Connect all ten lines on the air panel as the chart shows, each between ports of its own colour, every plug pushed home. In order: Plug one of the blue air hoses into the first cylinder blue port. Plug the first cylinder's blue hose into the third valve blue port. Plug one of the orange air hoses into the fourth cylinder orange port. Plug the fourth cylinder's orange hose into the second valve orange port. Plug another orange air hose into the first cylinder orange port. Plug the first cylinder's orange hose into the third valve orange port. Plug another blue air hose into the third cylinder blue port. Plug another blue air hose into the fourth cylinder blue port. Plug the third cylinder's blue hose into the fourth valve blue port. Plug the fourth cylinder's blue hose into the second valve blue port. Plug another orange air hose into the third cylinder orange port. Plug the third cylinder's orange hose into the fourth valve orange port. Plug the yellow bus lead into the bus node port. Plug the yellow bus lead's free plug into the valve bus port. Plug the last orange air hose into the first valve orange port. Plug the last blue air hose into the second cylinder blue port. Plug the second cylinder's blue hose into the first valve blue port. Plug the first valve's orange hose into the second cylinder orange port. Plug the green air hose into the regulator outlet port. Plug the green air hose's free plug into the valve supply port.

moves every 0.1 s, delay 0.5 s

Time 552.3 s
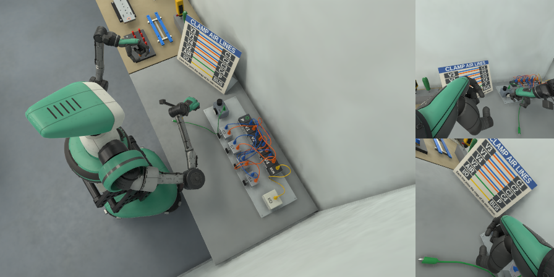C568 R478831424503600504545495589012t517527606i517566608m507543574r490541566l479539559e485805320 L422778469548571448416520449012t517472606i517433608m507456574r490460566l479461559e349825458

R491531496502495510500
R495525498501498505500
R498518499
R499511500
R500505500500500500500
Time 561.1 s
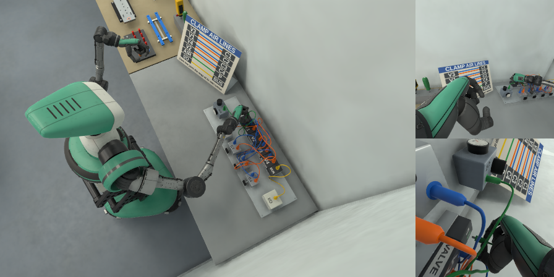C568 R562831418589542517482499598001t518535606i519556608m507545563r490543556l478542551e487802312 L422778469548571448416520449012t517472606i517433608m507456574r490460566l479461559e349825457

R500506500
R500507500t502512494i503487493
R500508499500500501500t502515492i503485491
R501500500500500500500t503517490i504483489
R501499499t503519488i504481487
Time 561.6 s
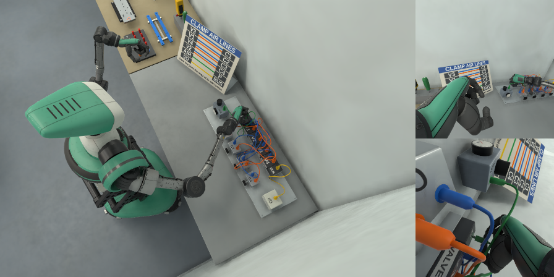C568 R562833418589542517481499598001t518535606i519556608m507545563r490543556l478542551e486803312 L422778469548571448416520449012t517472606i517433608m507456574r490460566l479461559e349825457

hold
hold
hold
R500500500
Rt503520488
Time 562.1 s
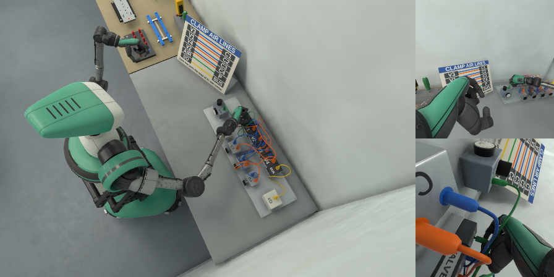C568 R562835418589542517482499598001t517535606i518556608m507545563r490543556l478542551e486804313 L422778469548571448416520449012t517472606i517433608m507456574r490460566l479461559e349825457

R500500500500500501500t503522486i505479484
R499500501t502518489i503482488
R499501501t502514492i503486491m500500499r500501499l500501499
R499503501t501511495i502489494r500500499
R500505500
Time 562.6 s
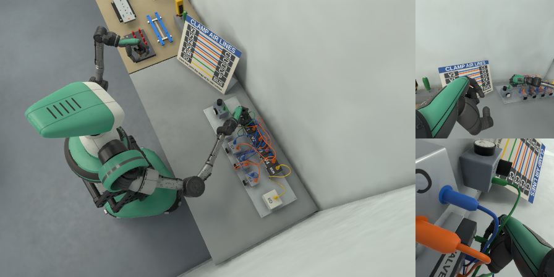C568 R562834418589541517482499598001t517535606i519556609m507545563r490543556l478542551e486804313 L422778469548571448416520449012t517472606i517433608m507456574r490460566l479461559e349825457

R500507500t502513493i503487492l500499501
R500508500t503515491i503485490m500500501r500500501
R501509500t504517490i504483489
R501511500t504519488i504481487
R501512499t505521487i505479485l501500500
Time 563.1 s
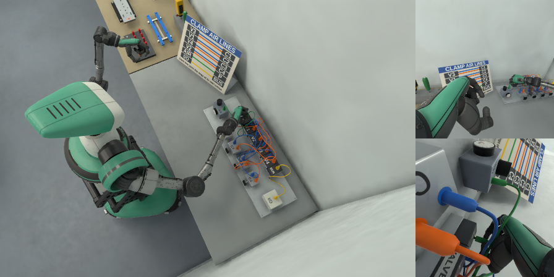C568 R562835418589542517482499598001t516535606i518556609m507545562r490544555l478543550e486803313 L422778469548571448416520449012t517472606i517433608m507456574r490460566l479461559e349825457

R501514499t506522486i505479484
R501515499
R502502501500500500500
R502501500
R502501500500500500500
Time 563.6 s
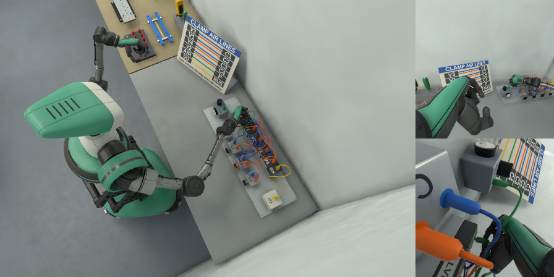C568 R561835419589541518481498598001t514535606i518556608m507545563r490543556l478542551e485804313 L422777469548571448416520449012t517472606i517433608m507456574r490460566l479461559e349825457

hold
hold
hold
hold
R500502500499500501500t505518489i504482488
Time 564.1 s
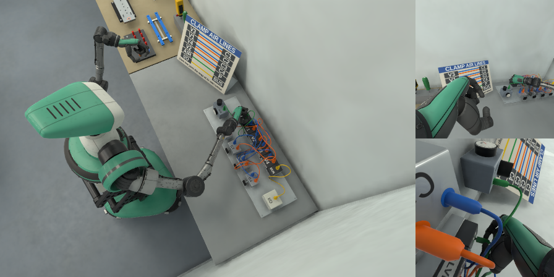C568 R562835419589541518481498598000t514535606i519556608m507545563r490543556l478542551e485804313 L422778469548571448416520449012t517472606i517433608m507456574r490460566l479461559e349825457

Rt504514492i503486491r500500499
R500502499499500501500t504511495i502488494
R500502497498500502500t504509496i502490495
Rt503507496i500491495
Rt502507497i498492495
Rt502506498
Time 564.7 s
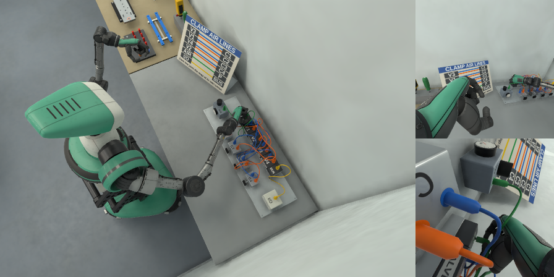C568 R562835419589542517481499598000t515535606i518556608m507545563r490543556l478542551e486804313 L422778469548571448416520449012t517472606i517433608m507456574r490460566l479461559e349825457

Rt502506498i501494497
Rt503507497i502492496m500500501r500499501l500500501
Rt503514493i503486492m500499502r500499502l501499502
Rt504521487i504480485
Rt505523486i505478484
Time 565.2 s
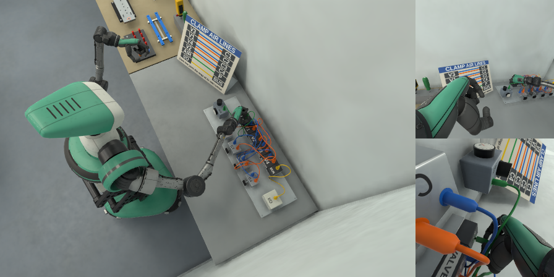C568 R562835418588544517481500598001t516535606i518556609m507545563r490543555l478542551e486802313 L422778469548571448416520449012t517472606i517433608m507456574r490460566l479461559e349825457

Rm500501499r500501499l500501499
hold
hold
R501504499m500500499
R501505499
R501507499
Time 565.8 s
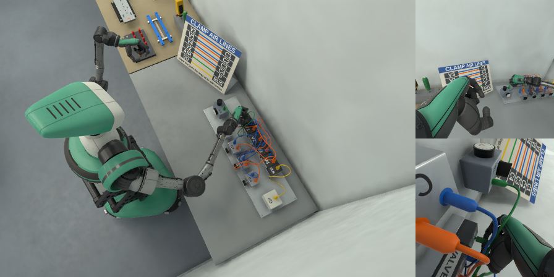C568 R562835418588544517481500598000t516535606i519556609m507544564r490542557l479541552e486802313 L422778469548571448416520449012t517472606i517433608m507456574r490460566l479461559e349825457

R501509499
R501511499499500501500
R501513498
R501513498
R501512499
R501514499
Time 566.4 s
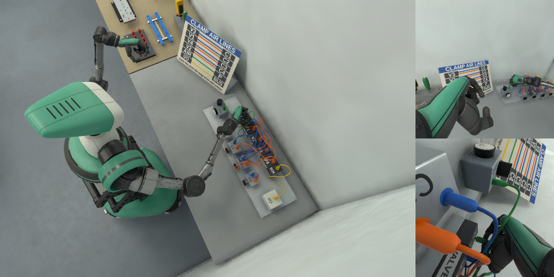C568 R562835418588544517481500598001t515535606i518556609m507545563r490543556l478542551e486802313 L422778469548571448416520449012t517472606i517433608m507456574r490460566l479461559e349825457

R501516498
R501518498
R501519498
R502502500499500501500
R501501500
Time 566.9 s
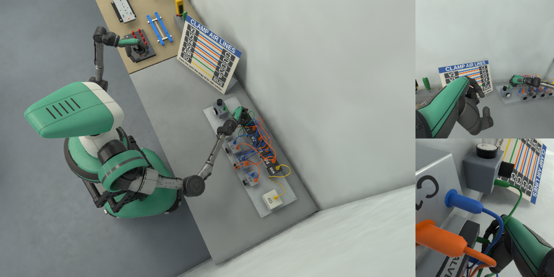C568 R562837418588544517481500598000t515535606i518556609m507545563r490543556l478542551e486803313 L422778469548571448416520449012t517472606i517433608m507456574r490460566l479461559e349825457

hold
hold
hold
hold
R500500500
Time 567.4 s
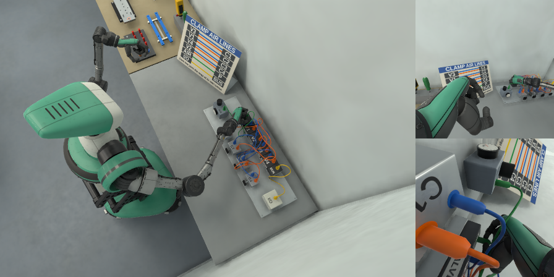C568 R562837418588544517481500598000t514536606i518556609m507545563r490543556l478542551e486803314 L421778469548571448416520449012t517472606i517433608m507456574r490460566l479461559e349825457

hold
hold
hold
Rt505522486i505479484
Rt504515492i503486489m500499503r500499502l500499501
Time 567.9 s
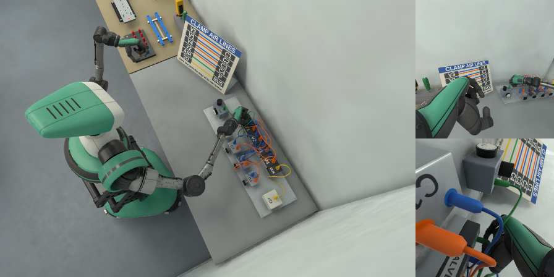C568 R562837418588544517481500598000t515535606i518556609m507545563r490543556l478542551e486803313 L422778469548571448416520449012t517472606i517433608m507456574r490460566l479461559e349825457

Rt503502498i500500496m499499506r500499503l501499503
Rt503493501i499510499m499499510r500498505l501498507
Rt502491501i498511499m500499508l500499504
Rt502491502i499510500m500500505
Rt500497500i499503500r500500502l500500502
hold
Ri500498500r500500502
R499498499i500499500r500500502l500500501
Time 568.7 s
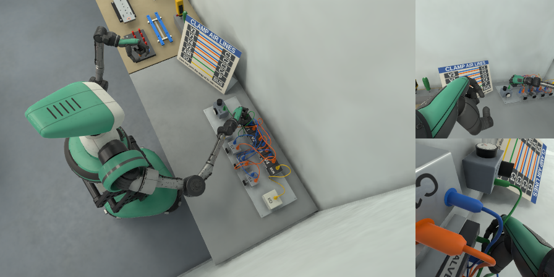C568 R562837418588544517481500598003t517534606i518559607m506544569r490542560l479540555e486802313 L422778469548571448416520449012t517472606i517433608m507456574r490460566l479461559e349825457

R498496498t500501500
R495490497r500500502
R491484497r500499501
R484477496
R478473495499501502500
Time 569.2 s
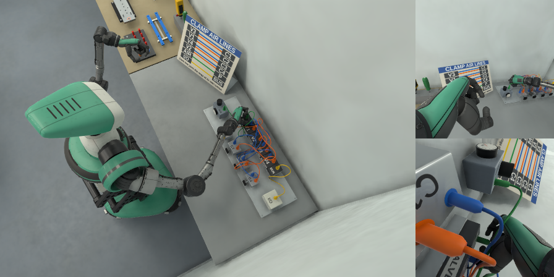C568 R562837418588544517481500598014t517527607i517567608m506544574r490541564l478539559e486802313 L422778469548571448416520449012t517472606i517433608m507456574r490460566l479461559e349825457

R474470492499503506500
R473468488499505511500
R475469484499508518500
R477469481500511523500
R476474477501512526500
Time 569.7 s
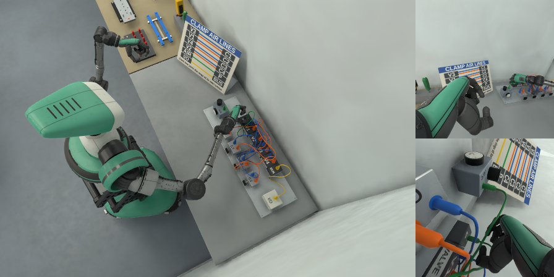C568 R556829417588544517481500598013t517527607i517567608m506544574r490540566l478539559e487801309 L422778469548571448416520449012t517472606i517433608m507456574r490460566l479461559e349825457

R476477475502512528500
R476479473503513529500
R476479472504513528500
R476477472506513528500
R477475472508513528500
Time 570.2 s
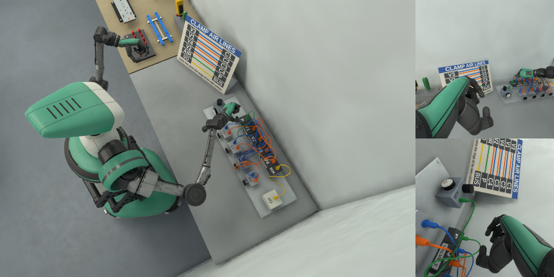C568 R543814409574567507494497600013t517527607i517567608m506544574r490540566l478539559e488794303 L422778469548571448416520449012t517472606i517433608m507456574r490460566l479461559e349825457

R477475472510513527500e493486474
R477475472511512526500
R477475471512512526500
R477476470514513525500
R476477470516513524500
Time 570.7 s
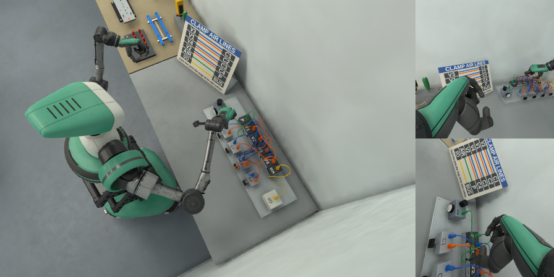C568 R529804395534594502519491598013t517527607i517567608m506544574r490540566l478539559e488788295 L422778469548571448416520449012t517472606i517433608m507456574r490460566l479461559e349825457

R476477470517512524500
R475477470518512523500
R476478471518512521500
R478480474517511518500
R482483478516510515500
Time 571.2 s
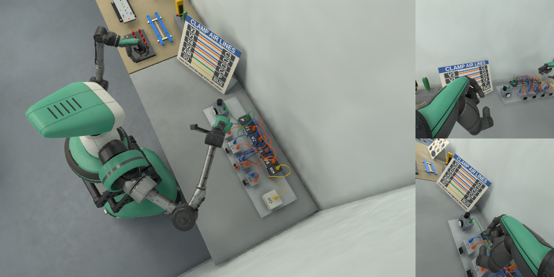C568 R515792380493598521546484588013t517527607i517567608m506544574r490540566l478539559e481780278 L422778469548571448416520449012t517472606i517433608m507456574r490460566l479461559e349825458

R488488484512507511500
R494492490508504507500
hold
R500499499
hold
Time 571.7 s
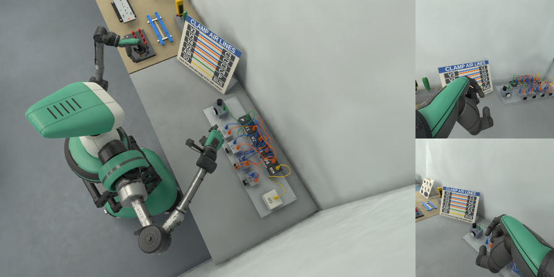C568 R501781367469579552568480571013t517527607i517567608m506544574r490540566l478539559e457758256 L422778469548571448416520449012t517472606i517433608m507456574r490460566l479461559e349825458

hold
hold
hold
hold
hold
